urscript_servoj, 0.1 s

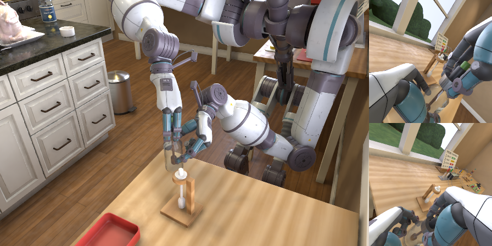R joints 152 46 -125 122 78 -38 40, 664 -72 147, 1 -1 -100, 74 67 0, 34, tips 21 29 153, 30 85 155, 6 82 154. L joints 43 1 -45 125 -46 -90 118, 657 -68 62, 79 -39 -46, -43 -90 4, 32, tips 22 -21 153, 22 -92 154, 9 -56 79. Torso joints 386. Base. Camera 1212 386 636, -67 -50 -54, -59 80 -1
servoj([2.6559, 0.7962, -2.1789, 2.1241, 1.3578, -0.6714, 0.7067]) # right
rq_move(183) # right
set_thumb([0.021, 0.029, 0.153]) # right
set_index([0.030, 0.085, 0.155]) # right
set_middle([0.006, 0.082, 0.154]) # right
servoj([0.7420, 0.0175, -0.7908, 2.1760, -0.7998, -1.5645, 2.0599]) # left
rq_move(186) # left
set_thumb([0.022, -0.021, 0.153]) # left
set_index([0.022, -0.092, 0.154]) # left
set_middle([0.009, -0.056, 0.079]) # left
set_torso([0.386])
set_base([0.000, 0.000, 0.0000])

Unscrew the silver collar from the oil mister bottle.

servoj([2.5585, 0.8441, -2.0729, 2.0600, 1.6197, -0.6632, 0.2215]) # right
rq_move(215) # right
set_thumb([0.022, 0.044, 0.150]) # right
set_index([0.030, 0.072, 0.152]) # right
set_middle([0.005, 0.080, 0.153]) # right
servoj([0.7423, 0.0173, -0.7896, 2.1751, -0.7982, -1.5636, 2.0608]) # left
rq_move(218) # left
set_thumb([0.024, -0.056, 0.144]) # left
set_index([0.027, -0.058, 0.145]) # left
set_base([0.000, 0.000, 0.0001])
